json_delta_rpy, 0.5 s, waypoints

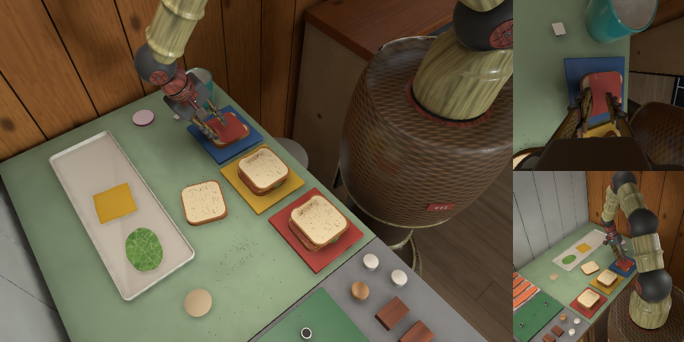R -60 -528 54, -24 34 -91, -52 75 42, 30. Base. Camera 616 -441 759, -59 2 -80, 4 100 0

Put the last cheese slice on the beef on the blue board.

{"arm": {"position": {"x": 22.3, "y": -30.6, "z": 38.4}, "rotation": {"roll": -0.5, "pitch": -0.4, "yaw": -0.4}, "grip": 0.27}, "base": {"forward": 0.0, "left": -0.2, "turn_left": 0.0}}
